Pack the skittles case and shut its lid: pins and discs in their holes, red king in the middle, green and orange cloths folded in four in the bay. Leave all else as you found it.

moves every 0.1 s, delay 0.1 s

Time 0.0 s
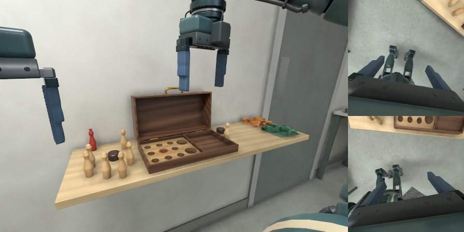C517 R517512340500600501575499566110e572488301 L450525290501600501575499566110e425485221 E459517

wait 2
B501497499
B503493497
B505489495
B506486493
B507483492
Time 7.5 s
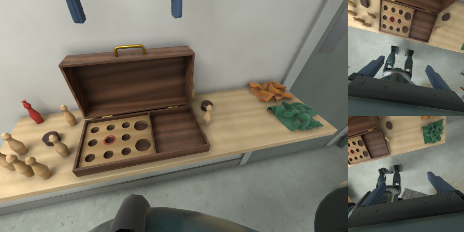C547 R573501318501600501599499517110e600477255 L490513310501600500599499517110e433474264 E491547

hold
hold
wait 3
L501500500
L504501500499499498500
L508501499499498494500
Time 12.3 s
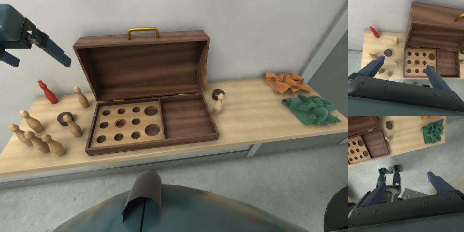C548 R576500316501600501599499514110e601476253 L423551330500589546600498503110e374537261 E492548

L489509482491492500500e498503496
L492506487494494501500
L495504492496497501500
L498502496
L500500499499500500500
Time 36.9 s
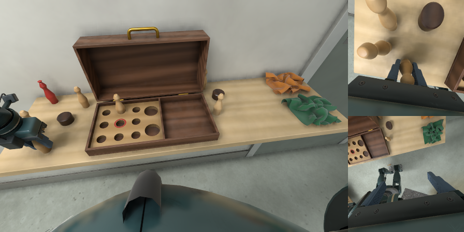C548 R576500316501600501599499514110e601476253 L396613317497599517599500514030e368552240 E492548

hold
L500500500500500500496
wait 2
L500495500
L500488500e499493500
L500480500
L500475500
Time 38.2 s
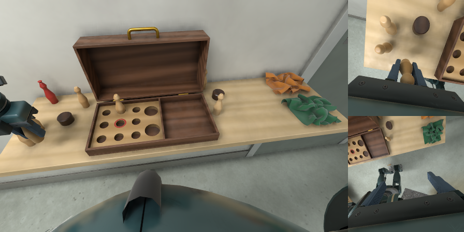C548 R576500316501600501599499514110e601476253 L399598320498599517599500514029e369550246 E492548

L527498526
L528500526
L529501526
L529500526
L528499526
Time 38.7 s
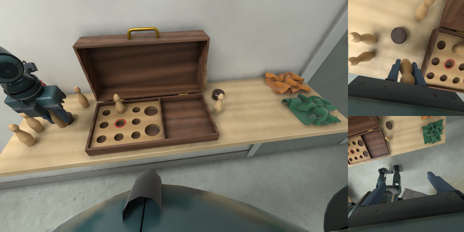C548 R576500316501600501599499514110e601476252 L414598334498599517599500515029e377554264 E492548

L529499526e520501531
L529500526e522498531
L529500527e524499530
L527500526e525502527
L524504522e522502522
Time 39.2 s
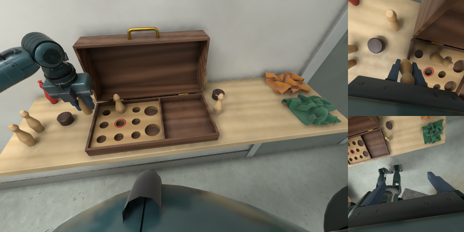C548 R576500316501600501599499514110e601476252 L428598348498599516599500515029e389554280 E492548

L520507518e519503517
L512511511
L504512504
hold
L499503499
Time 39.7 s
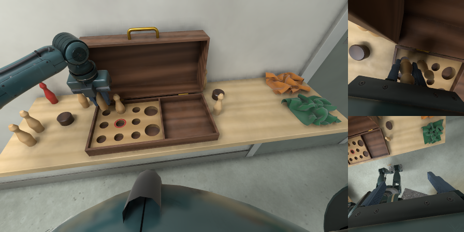C548 R576500316501600501599499514110e601476252 L435602355498599517599500515029e395556284 E492548

hold
hold
L500503499
L500507499
L500509499
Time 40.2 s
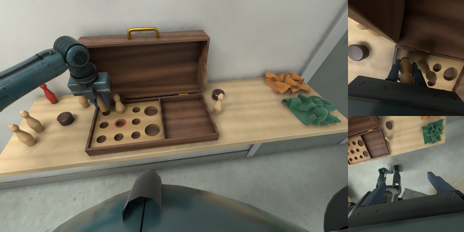C548 R576500316501600501599499514110e601476253 L435604354498599517599500515029e394557284 E492548

L500509499
L500509499
L500509500
L500509500
L500508500
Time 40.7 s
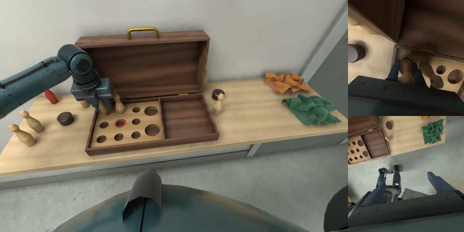C548 R576500316501600501599499514110e601476252 L435609354498599517599500515029e395559283 E492548

hold
L500501500500500500510
L500500500500500500507
hold
hold
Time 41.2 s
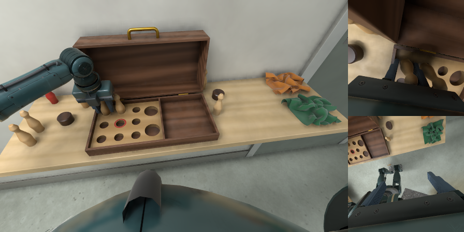C548 R576500316501600501599499514110e601476253 L435610354498599517599500515036e395560283 E492548

hold
hold
L500493500
L500486500
L500476500
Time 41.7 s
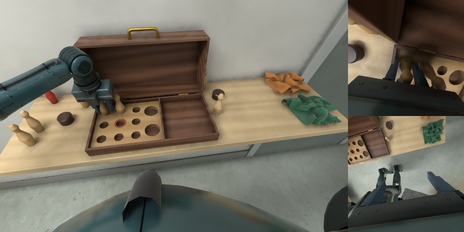C548 R576500316501600501599499514110e601476252 L435607354498599517599500515036e394559284 E492548

L500470500
L500467500
L500467500
L499468500
L497470499500500500511
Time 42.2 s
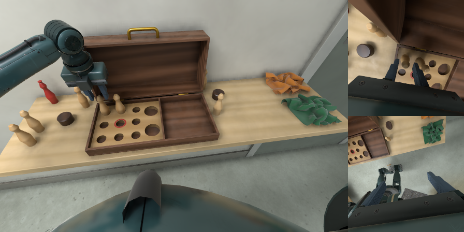C548 R576500316501600501599499514110e601476252 L435591354498599517599500515036e394552285 E492548

L488477494e491486495
L478486488
L468494483
L464499480
L462500479
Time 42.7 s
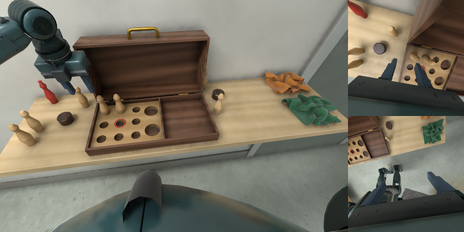C548 R576500316501600501599499514110e601476253 L423584347498598517599500515047e385549277 E492548

L462500479
L462500479
L461501479
L462500479
L462500479
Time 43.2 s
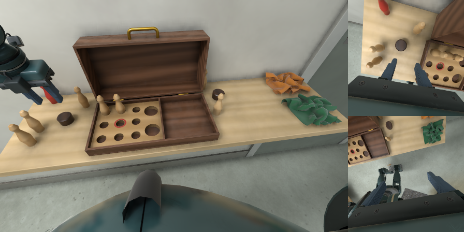C548 R576500316501600501599499514110e601476253 L403584336498598517599500515047e374548260 E492548

L462500479
L461501478
L462502479
L466503481
L476510487
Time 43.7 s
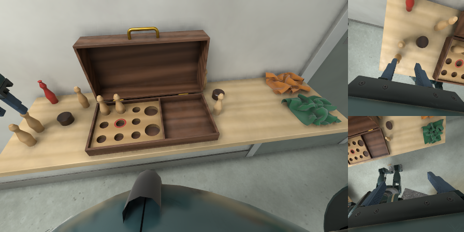C548 R576500316501600501599499514110e601476253 L383584324498598517599500515047e368546244 E492548

L487517493
L495519497
L499515499
L501508500
hold
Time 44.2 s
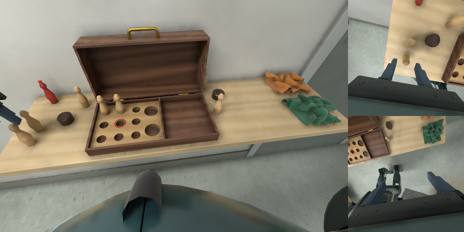C548 R576500316501600501599499514110e601476253 L380592322497599517599500515047e368547240 E492548

L500500501
hold
L500501500
L500505500
L500510500e500499500
L500517501
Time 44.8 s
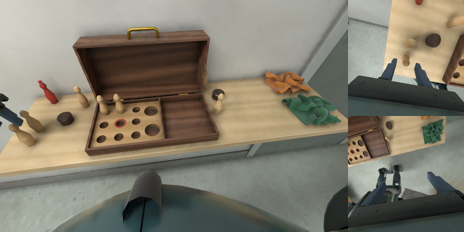C548 R576500316501600501599499514110e601476253 L380594323497598517599500515047e368547240 E492548

L500522501
L501525501
L500524501
L500524501
L500523501
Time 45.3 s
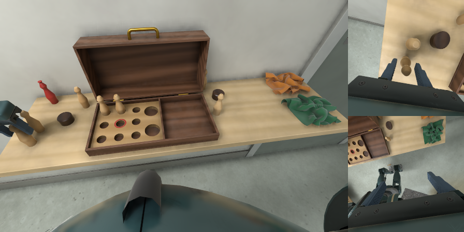C548 R576500316501600501599499514110e601476252 L380606323497598517599500515047e368550241 E492548

L501520500
L500514500
L500507500
hold
hold
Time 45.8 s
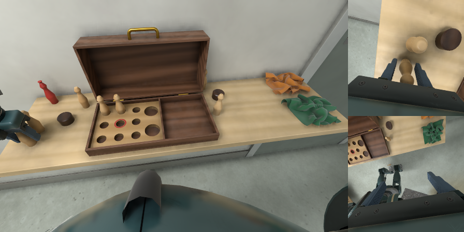C548 R576500316501600501599499514110e601476252 L380613323497598517599500515047e368552241 E492548

L500500500500500500496
hold
L500500500500500500496
hold
L500500500500500500496
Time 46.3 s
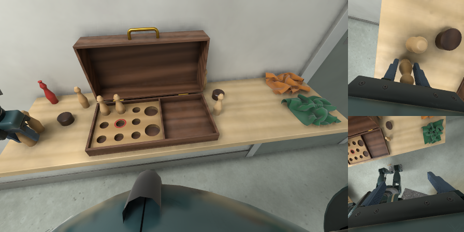C548 R576500316501600501599499514110e601476252 L380613323497598517599500515039e368552241 E492548

hold
L500500500500500500496
hold
L500500500500500500496
hold
hold
L500500500500500500496
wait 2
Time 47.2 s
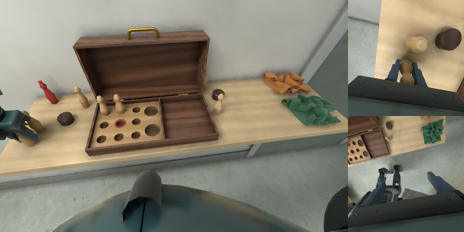C548 R576500316501600501599499514110e601476252 L380613323497598517599500514030e368552241 E492548

L500494500
L500487500
L500479500
L500474500
L500471500
L499470500
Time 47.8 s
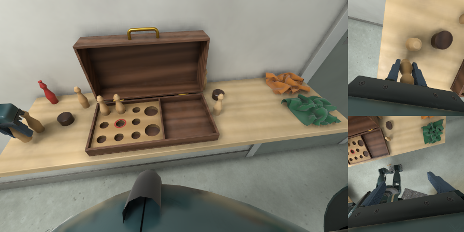C548 R576500316501600501599499514110e601476252 L380603323497598517599500515030e368549241 E492548

L500471500
L500471500
L500472500
L500472500e500491505
L502474501
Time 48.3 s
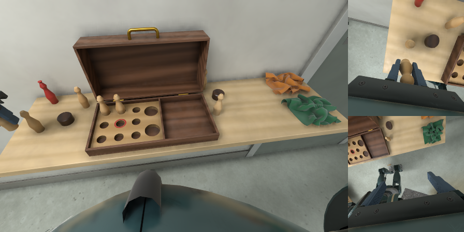C548 R576500316501600501599499514110e601476252 L380588323497598517599500515030e368546242 E492548

L505477503
L516483507
L526490510
L533495513
L536498515
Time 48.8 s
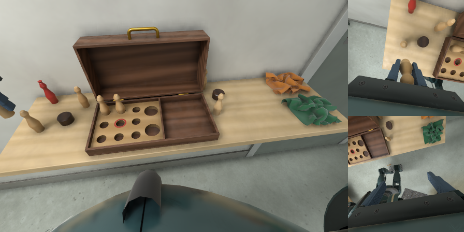C548 R576500316501600501599499514110e601476253 L388579326497599517599500515030e370545250 E492548

L537500516
L537500515
L537500515
L538500515
L537500515e516499528
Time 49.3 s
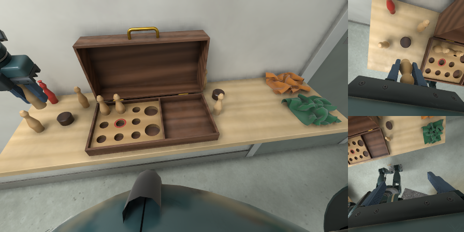C548 R576500316501600501599499514110e601476253 L407578335498599517599500515030e376547264 E492548

L537500515
L537500515501500500505
L538500515
L537500515
L537500515
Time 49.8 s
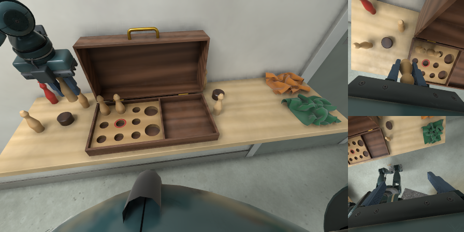C548 R576500316501600501599499514110e601476252 L427579343497598517599500515030e387547279 E492548

L537500515
L537499515
L537500515
L537500515e528494521
L538500515
